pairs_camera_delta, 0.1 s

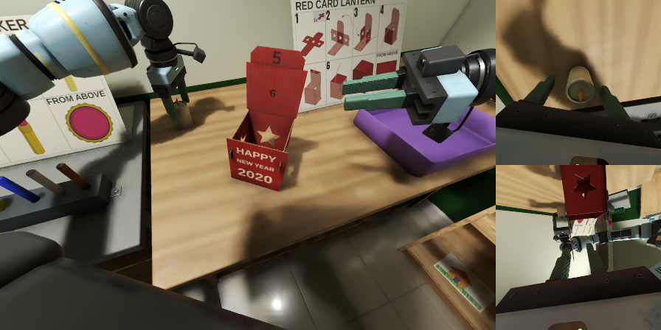R 168 -113 297, -93 1 35, -19 82 -53, 31. L -196 -167 531, 2 64 77, -9 76 -64, 85. Base. Head 14 51. Camera 1144, 0 -63 -77

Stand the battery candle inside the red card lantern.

R: position x=+0 y=+0 z=+0 | L: position x=+0 y=+0 z=+0 rotation rx=+0.2 ry=-0.4 rz=+0.3 grip=-40 | base forward=+0 left=+0 turn_left=+0.0
